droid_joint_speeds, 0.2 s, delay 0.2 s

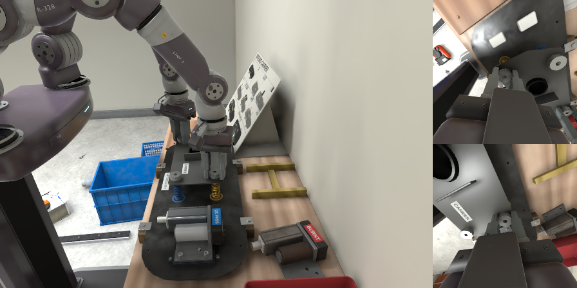R joints -14 40 28 75 -1 37 -63, 501 -83 78, -1 -1 -100, 97 -23 0, 28. L joints -12 23 37 99 0 21 64, 400 116 78, 0 0 -100, 78 -63 0, 28. Torso joints 759. Base. Camera 512 -696 497, -1 88 -48, 100 -2 -5

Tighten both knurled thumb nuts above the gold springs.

[-0.01, 0.01, 0.00, -0.01, -0.04, 0.02, 2.09, 0.83, 0.00, 0.00, 0.00, 0.01, 0.00, -0.01, -2.06, 0.83, 0.000, 0.000, 0.000, 0.00]
